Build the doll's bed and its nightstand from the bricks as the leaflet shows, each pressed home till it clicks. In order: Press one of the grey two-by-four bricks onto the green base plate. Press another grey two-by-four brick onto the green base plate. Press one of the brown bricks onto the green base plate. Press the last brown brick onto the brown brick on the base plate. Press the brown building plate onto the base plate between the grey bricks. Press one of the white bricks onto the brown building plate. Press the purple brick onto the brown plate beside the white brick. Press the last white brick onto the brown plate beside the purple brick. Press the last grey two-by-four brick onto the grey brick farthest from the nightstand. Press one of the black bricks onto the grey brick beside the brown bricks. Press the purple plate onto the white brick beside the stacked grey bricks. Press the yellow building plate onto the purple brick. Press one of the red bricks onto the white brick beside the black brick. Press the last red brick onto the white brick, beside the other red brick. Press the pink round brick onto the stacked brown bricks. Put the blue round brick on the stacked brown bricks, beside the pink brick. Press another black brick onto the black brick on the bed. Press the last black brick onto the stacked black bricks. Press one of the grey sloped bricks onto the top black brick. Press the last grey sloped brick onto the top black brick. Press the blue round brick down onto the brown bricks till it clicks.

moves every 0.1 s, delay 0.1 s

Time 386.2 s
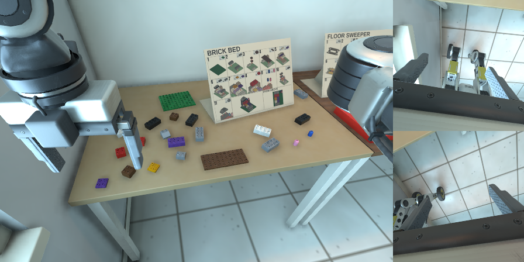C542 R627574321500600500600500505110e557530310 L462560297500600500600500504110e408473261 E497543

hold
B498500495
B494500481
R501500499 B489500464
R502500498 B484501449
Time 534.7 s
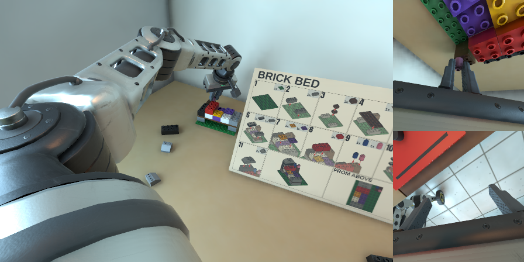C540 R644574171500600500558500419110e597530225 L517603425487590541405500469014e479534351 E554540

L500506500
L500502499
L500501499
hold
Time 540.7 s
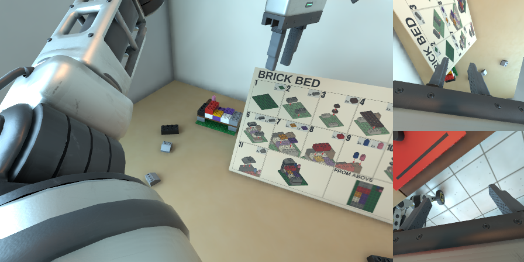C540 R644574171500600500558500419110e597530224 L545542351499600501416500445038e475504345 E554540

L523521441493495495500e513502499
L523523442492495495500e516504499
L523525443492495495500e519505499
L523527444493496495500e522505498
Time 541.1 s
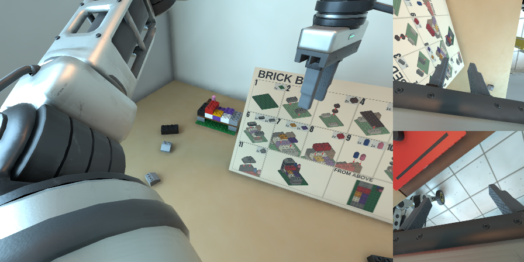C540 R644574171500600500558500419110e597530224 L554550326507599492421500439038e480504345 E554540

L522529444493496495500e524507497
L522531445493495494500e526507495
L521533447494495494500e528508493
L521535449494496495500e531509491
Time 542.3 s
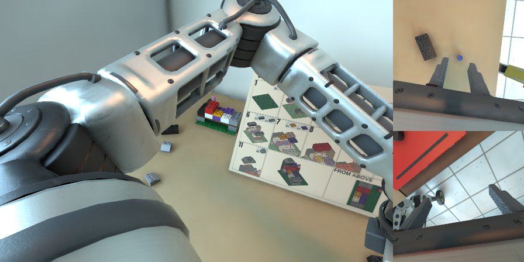C540 R644574171500600500558500419110e597530224 L578600265530592473433500426038e519523331 E554540

L501517495
L500506498
hold
hold
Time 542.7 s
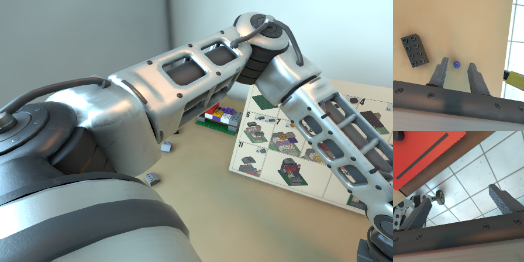C540 R644574171500600500558500419110e597530224 L579606264531591472434500425038e521525330 E554540

L500506500500500499500
L500513501
L500517501
L500516500
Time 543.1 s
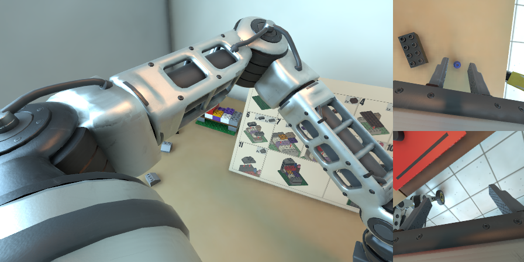C540 R644574171500600500558500419110e597530224 L579609264532591472434500425038e521527330 E554540

L500512499
L500507500
hold
hold
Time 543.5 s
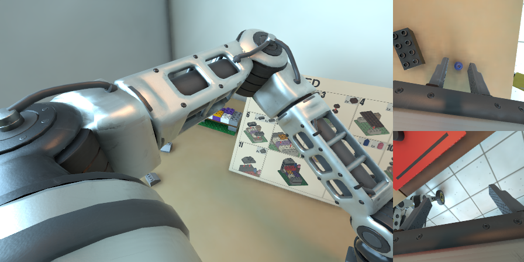C540 R644574171500600500558500419110e597530224 L579614264532591472434500425038e522531329 E554540

L500500500500500500462
hold
hold
hold
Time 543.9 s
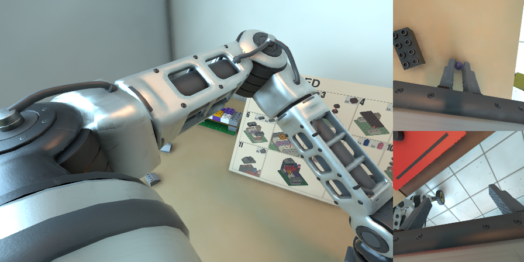C540 R644574171500600500558500419110e597530224 L579614264532591472434500425015e522531329 E554540

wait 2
L491490500500499500500
L480481501500498500500
L465479507500496500500e479481517
L453482515500493501500
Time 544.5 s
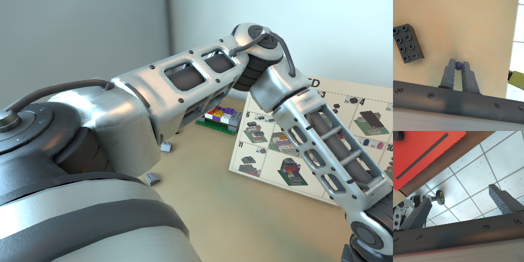C540 R644574171500600500558500419110e597530224 L575610264533591473435500424014e519528331 E554540

L448485525500492501500
L449487534500491501500
L453488541500490501500e437490528
L457489546500490501500e429492522
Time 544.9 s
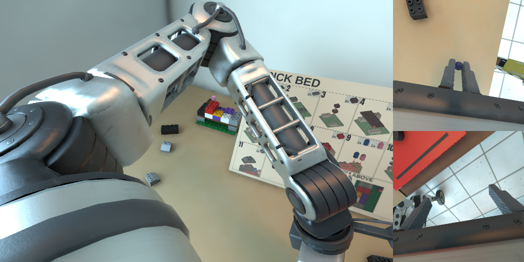C540 R644574171500600500558500419110e597530224 L554603274535591476444500417014e501522343 E554540

L462491550500490501500e418504517
L466492553501489501500e412515509
L469493556501489501500e413522497
L472493558500489501500e418521487
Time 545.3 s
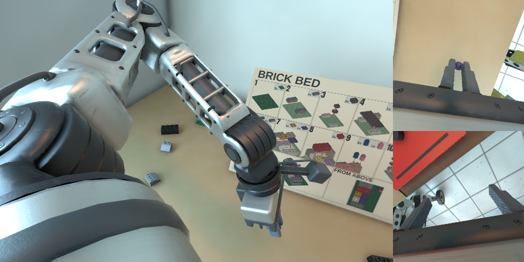C540 R644574171500600500558500419110e597530224 L537598295538591482458500409014e466523351 E554540

L475494561500488501500
L477495562501488501500
L480495563501488501500
L481496563500488501500
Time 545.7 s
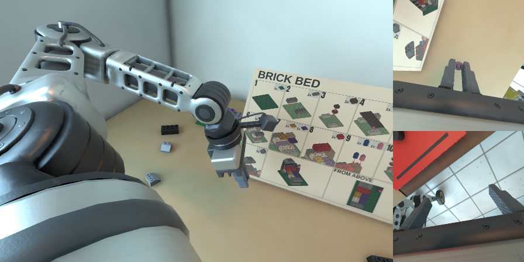C540 R644574171500600500558500419110e597530224 L526596321540591489474500403014e435532344 E554540

L484496563500488501500
L485496564501488501500
L487496564501489501500
L488497564500489500500
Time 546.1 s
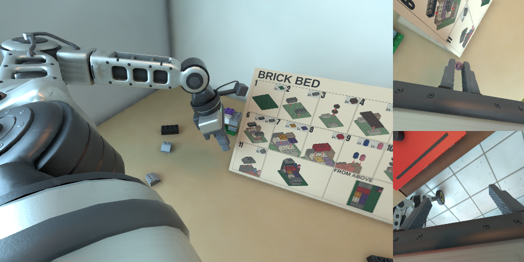C540 R644574171500600500558500419110e597530224 L519593349540591496492500400014e426534338 E554540

L490497563500489500500
L492497563501489500500
L493498564501489501500
L494499564501489501500
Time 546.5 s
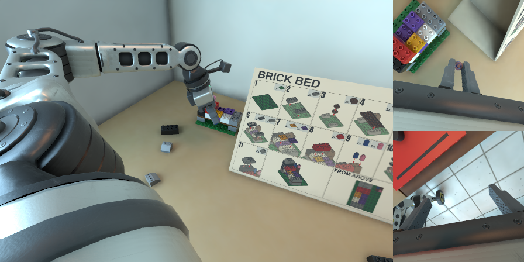C540 R644574171500600500558500419110e597530224 L515592376541591503508499400014e430533340 E554540

L495499564501490500500
L497500563501491500500e539489515
L498501557501492501500
L499500552501493501500
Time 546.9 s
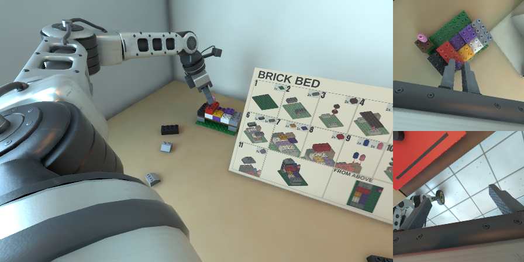C540 R644574171500600500558500419110e597530224 L512592404539592508523499403014e443530347 E554540

L500507539501495500500
L501514524501497500500
L501513512
L501507504
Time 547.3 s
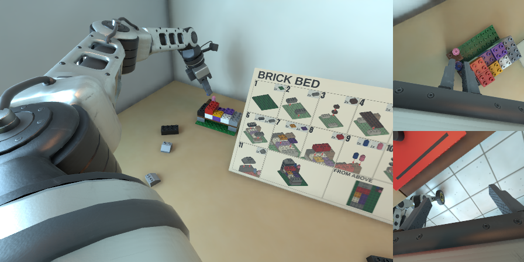C540 R644575171500600500558500419110e597530224 L512595421538592512530499405014e460531351 E554540

hold
L500500500
hold
L500500500
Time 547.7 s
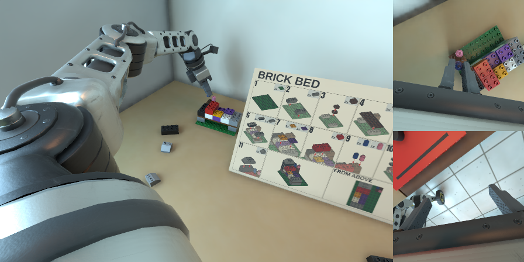C540 R644575171500600500558500419110e597530224 L512597422538592512530500405014e462533351 E554540

L500505500
L500513501
L500515501500499500500
L500511500
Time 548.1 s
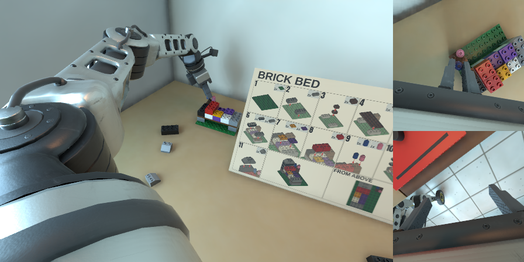C540 R644575171500600500558500419110e597530224 L512600422538592512530500405014e463534351 E554540

L500506500
L500505500
L500504500
L500503500
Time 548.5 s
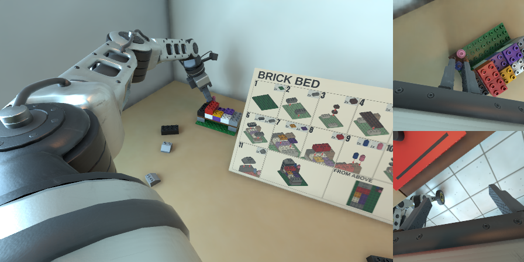C540 R644575171500600500558500419110e597530224 L512603422538592512531500405014e464536351 E554540

L500504500
L500506500
L500506500
hold
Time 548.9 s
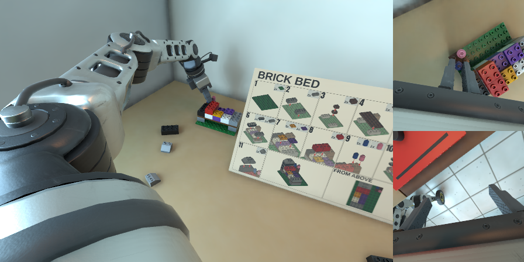C540 R644575171500600500558500419110e597530225 L512604423538592512531500405014e464536351 E554540

L500503500
L500501500
hold
hold
L500500500500500500510
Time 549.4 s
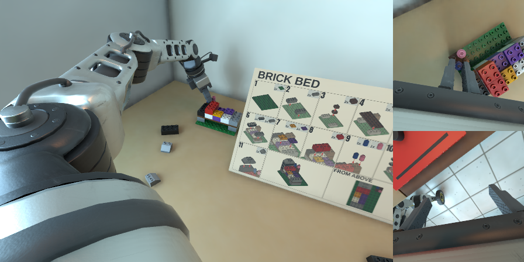C540 R644575171500600500558500419110e597530224 L512604422538592512531500405014e464536351 E554540

L500500500500500500507
L500500500
hold
L500497500
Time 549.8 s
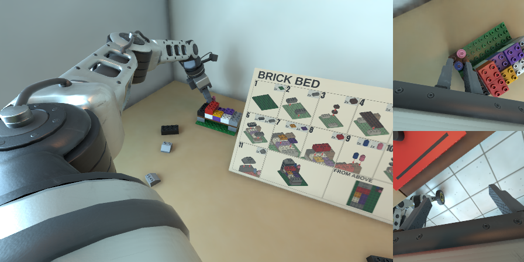C540 R644575171500600500558500419110e597530224 L512604422538592512531500405021e464536351 E554540

L500485500
L500472496
L500465485499497501500
L500465474499495502540e464476492
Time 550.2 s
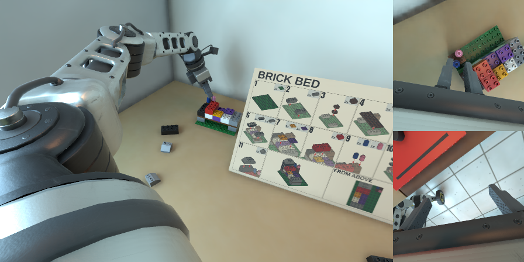C540 R644575171500600500558500419110e597530224 L512595421538592513532500405021e461533351 E554540

L501469463499494502540
L503474453499493503540
L504478446498493503525
L506481443498492503500
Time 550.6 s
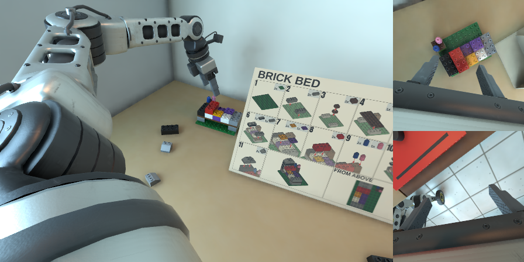C540 R644574171500600500558500419110e597530224 L513582403533593515541501409085e444526347 E554540

L507484442498491503500
L509486441497491503500
L510488441497491503500
L512491441497490504500
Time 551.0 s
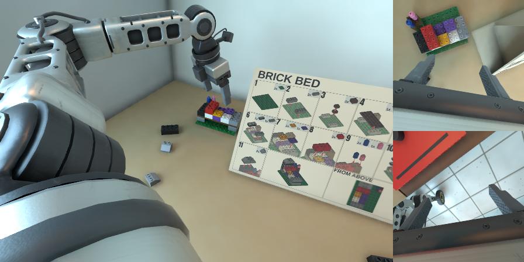C540 R644574171500600500558500419110e597530224 L516575378527595517553500415086e435529343 E554540

L514492440496490504500
L516494440496490503500e517483506
L517496441496490503500
L519496442497490503500
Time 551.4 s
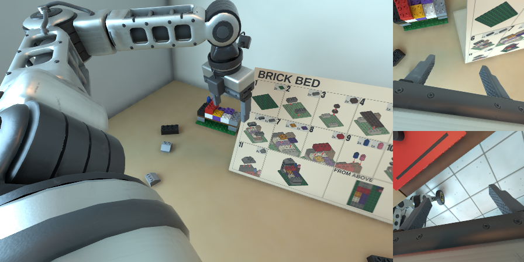C540 R644574171500600500558500419110e597530224 L522571353520596517565500424086e438525344 E554540

L521498442496490504500
L524499442496490503500
L526501443496489503500e557470502
L529503445495489503500e562471496
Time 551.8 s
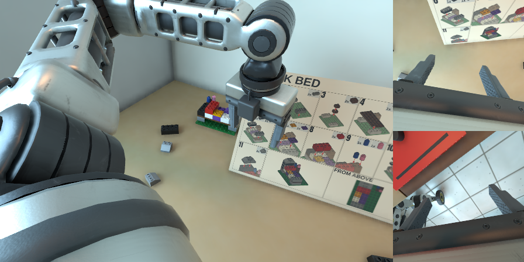C540 R644574171500600500558500419110e597530224 L533571325512598516578500437086e462510348 E554540

L532504447495490503500e565477490
L535506448496490502500e566483485
L538508450496490502500e566489480
L541510453495490502500e564496476
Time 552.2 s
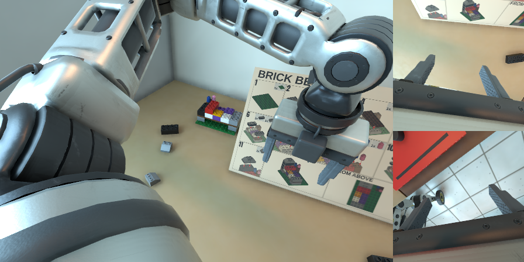C540 R644574171500600500558500419110e597530224 L546572305507599513586501448086e483503344 E554540

L545513457495490501500e560503473
L548516461496490501500e555508471
L549520467496491501500
L551524472496491501500
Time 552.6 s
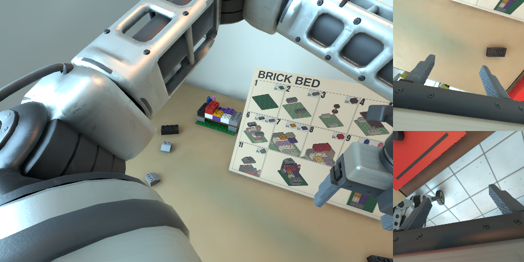C540 R644574171500600500558500419110e597530224 L565578288503600508592501462086e509503332 E554540

L552528479496492501500
L551533484496492500500
L545538491496492500500
L537542496497493500500e522533476
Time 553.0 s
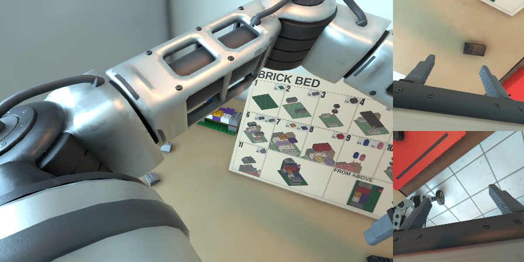C540 R644574171500600500558500419110e597530224 L588593280500600503597501476086e530519316 E554540

L526540499498495499500
L515533500498497499500
L506522500
L502510500
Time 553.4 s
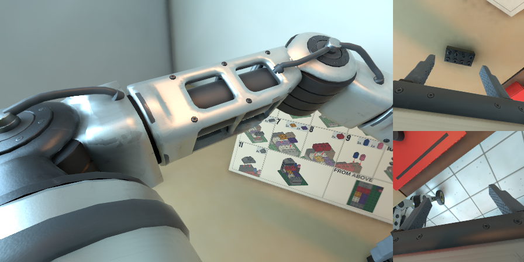C540 R644574171500600500558500419110e597530224 L595606279500600500598500481086e535527311 E554540

hold
hold
L500501500
L500507500
L500513500
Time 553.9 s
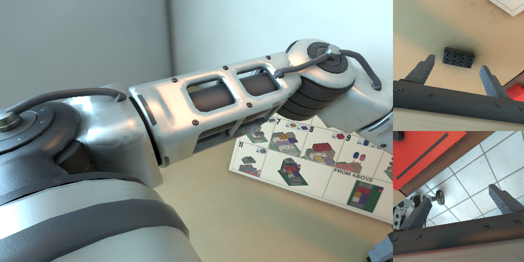C540 R644574171500600500558500419110e597530224 L596607279500600500598500481086e535529311 E554540

L500516500
L500516500
L500512500
L500506500
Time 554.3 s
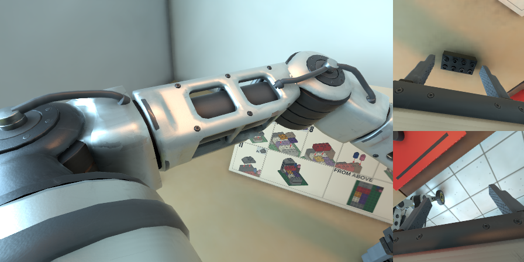C540 R644574171500600500558500419110e597530224 L596614279500600500598500481086e535533310 E554540

hold
L500501500
L500500500500500500460
L500500500500500500460
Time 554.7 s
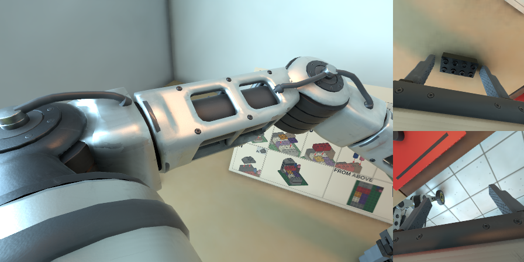C540 R644574171500600500558500419110e597530224 L596615279500600500598500481086e535534310 E554540

L500500500500500500460
L500500500500500500490
L500500500500500500490
L500500500500500500490
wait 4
L492491499500501500500
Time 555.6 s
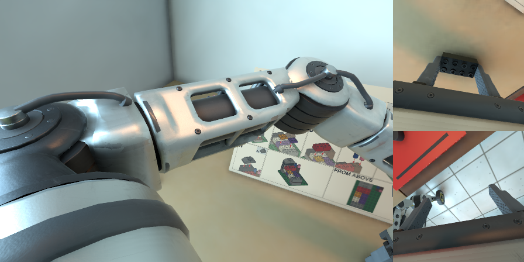C540 R644574171500600500558500419110e597530224 L596615279500600500598500481062e535534310 E554540

L481482498500503500500e493479514
L465480499500508500500e485472524
L451484502500512501500
L444486508500515501500
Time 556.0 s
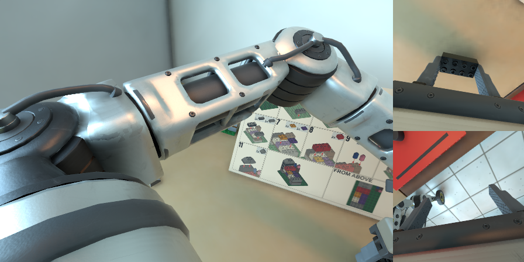C540 R644574171500600500558500419110e597530224 L582608279501600500595499470062e529524320 E554540

L443486514500516501500
L444487521500517501500e461482535
L446488527500518501500e457482532
L450489533500519501500e451485531
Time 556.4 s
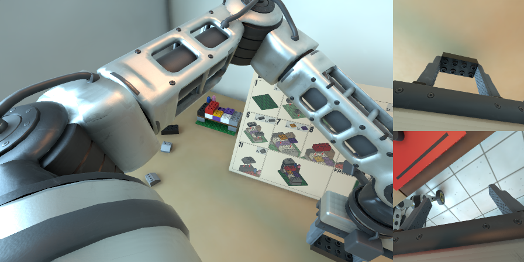C540 R644574171500600500558500419110e597530224 L560603286501600500586499450062e517518332 E554540

L453490538500520501500
L456491542500520501500
L458491545500521501500
L462492548500521501500
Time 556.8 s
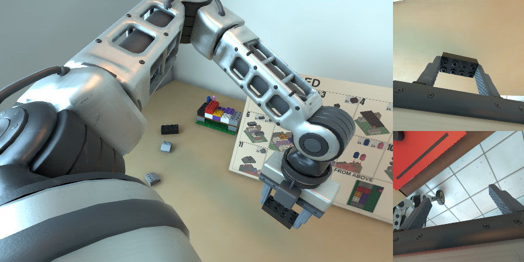C540 R644574171500600500558500419110e597530224 L540598303501600500568499427062e493513345 E554540

L466493551501521501500e433514512
L469493554501522501500
L471494556501522501500e441521500
L473494557501521501500
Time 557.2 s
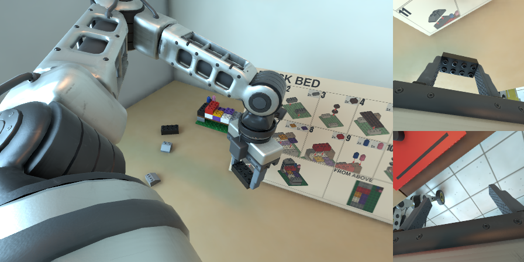C540 R644574171500600500558500419110e597530224 L525594328501600499537499407062e458521350 E554540

L475495558501521501500
L478495559500521501500
L480496560500521501500
L483497561501520500500
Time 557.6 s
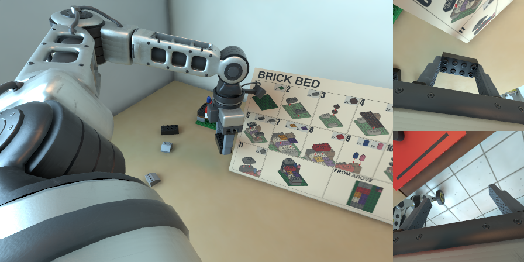C540 R644574171500600500558500419110e597530224 L516592350500600499511499401062e446526348 E554540

L484497561501519500500
L486497562501519501500
L488497562501519501500e514493504
L490498562501518500500
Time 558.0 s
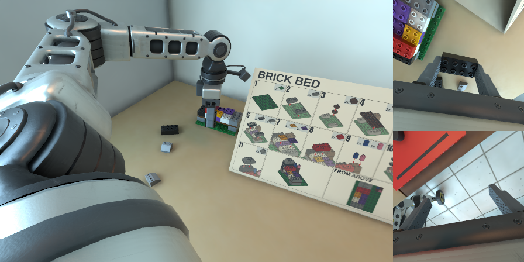C540 R644574171500600500558500419110e597530224 L510591376500600499482499402062e444527347 E554540

L491499563501516500500
L493501560501515500500
L496503553501513500500
L498509537501508500500
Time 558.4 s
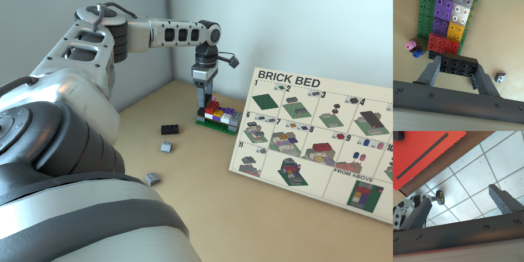C540 R644574171500600500558500419110e597530224 L507591401500600499459499409062e455525350 E554540

L499514521501504501500
L499511509
hold
hold
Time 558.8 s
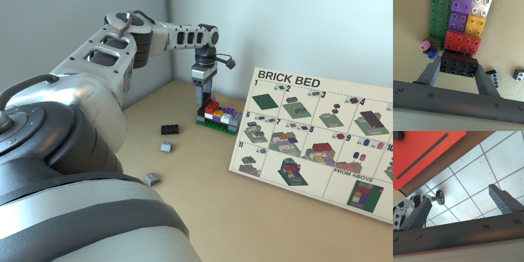C540 R644574171500600500558500419110e597530224 L507595409500600500454500411062e466528351 E554540

hold
L500505501
L500510501
L500512500
L500511500
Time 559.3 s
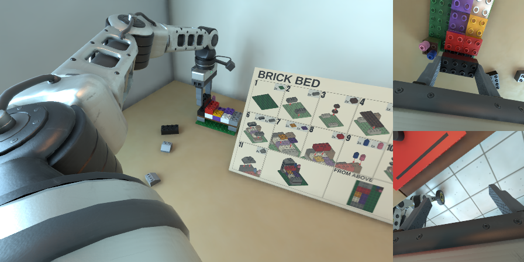C540 R644574171500600500558500419110e597530224 L507597409500600500454500411062e466529351 E554540

L501509499
L503505499
L502504499
L501504500
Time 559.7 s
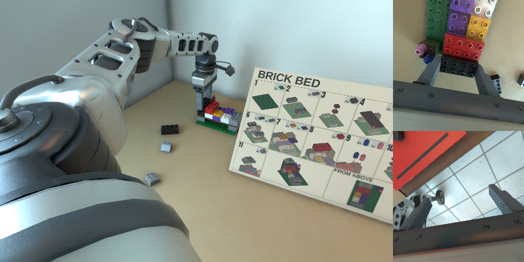C540 R644574171500600500558500419110e597530224 L507601409500600500454500411062e467530351 E554540

L500506500
L500508500
L500514500
L500518500
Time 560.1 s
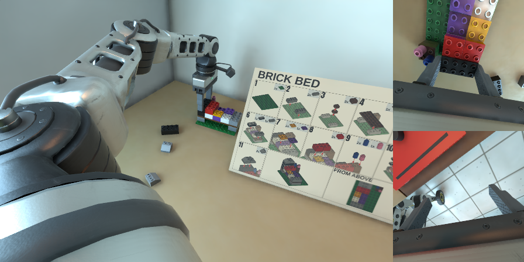C540 R644574171500600500558500419110e597530225 L507602409500600500454500411062e467531352 E554540

L500517500
L500515500
L500508500e499498500
L500501500e498496499
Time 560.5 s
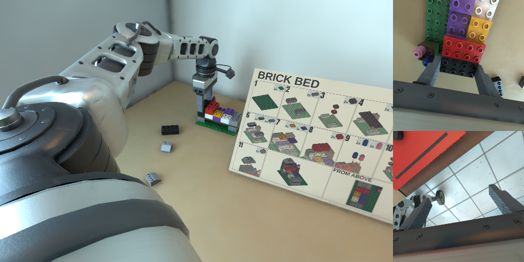C539 R644575171500600500558500419110e597530225 L508603410500600500454500411062e468532352 E554540

L500500500e500498500
L500500500500500500500e501498500
Le501498500
hold
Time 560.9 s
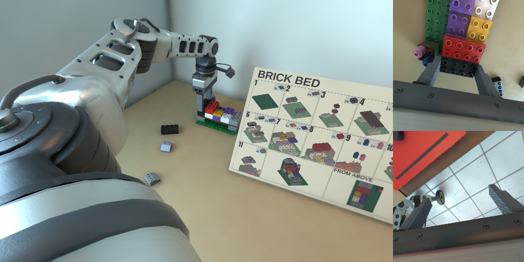C540 R644574171500600500558500419110e597530224 L507602409500600500454500411062e467530351 E554540

L500500500500500500510
L499500500500500500507
hold
hold
